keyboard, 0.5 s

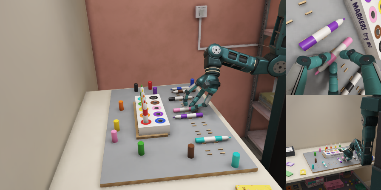R 185 459 878, -57 82 -4, -48 -29 83, 20, tips 0 -15 153, 21 12 153, -14 8 154. Camera 498, -2 41 91, 100 6 0

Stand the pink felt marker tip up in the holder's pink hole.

> a2 r17 s1 i2 q3 j1 x15
